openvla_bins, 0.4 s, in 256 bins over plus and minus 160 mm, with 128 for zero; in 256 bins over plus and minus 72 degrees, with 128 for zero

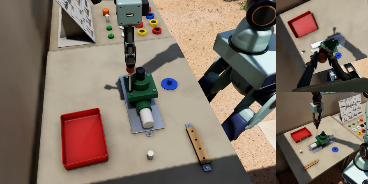R -26 -116 702, -1 68 74, -12 -73 67, 32. Base. Camera 717, 1 -67 -74

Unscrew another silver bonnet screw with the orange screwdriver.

129 129 128 128 186 191 45 128 128 128
